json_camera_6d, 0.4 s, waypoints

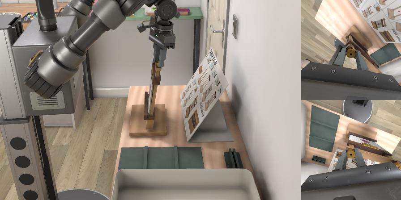R 31 -144 1396, -12 88 47, -50 -46 74, 26. L 33 -221 1542, -12 88 46, 49 45 -74, 32. Base. Camera 840, -3 -88 -47
{"right": {"position": [0.031, -0.144, 1.396], "rotation": [-0.860, 0.144, -0.490, -0.497, -0.458, 0.737], "gripper": 0.026}, "left": {"position": [0.033, -0.221, 1.542], "rotation": [0.863, -0.141, 0.485, 0.492, 0.455, -0.743], "gripper": 0.032}, "base": [0.000, 0.000, 0.000]}

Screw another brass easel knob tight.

{"right": {"position": [0.033, -0.144, 1.397], "rotation": [-0.153, 0.446, -0.882, -0.981, -0.174, 0.082], "gripper": 0.041}, "left": {"position": [0.034, -0.221, 1.542], "rotation": [0.162, -0.444, 0.881, 0.980, 0.175, -0.092], "gripper": 0.040}, "base": [0.000, 0.000, 0.000]}
